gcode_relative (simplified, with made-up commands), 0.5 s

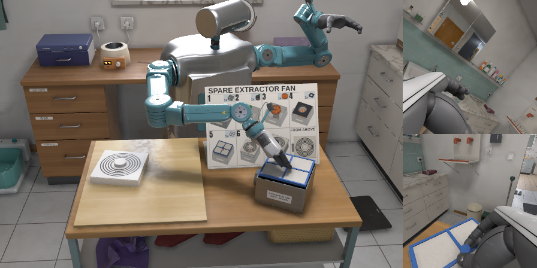R 690 -42 1007, 18 60 -78, 96 -29 0, 4, tips 15 34 124, 15 62 125, 7 45 62. L 404 389 1309, 91 -40 -11, -41 -91 -5, 96, tips 15 12 123, 21 -106 124, 4 -106 125. Base. Camera 1605 -817 1818, -76 39 -52, 45 89 1

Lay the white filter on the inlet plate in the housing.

T1 G91 G1 X0.3 Y-0.1 Z-11.0 A0.0 B0.0 C-0.2 S0.0
